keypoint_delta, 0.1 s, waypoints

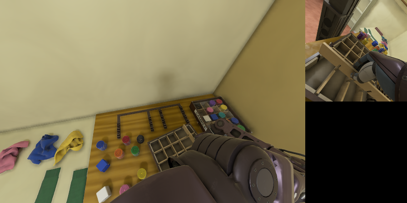R 277 656 178, 0 100 0, -91 0 -41, 1, tips 12 32 104, 20 46 105, 5 46 105, -9 36 47, -18 35 43. Base. Camera 1587, 0 78 63, 100 0 0

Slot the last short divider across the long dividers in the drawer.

R503508501490501498498500501t502513495i498494497m500494497r500500500l501499501 B500500500
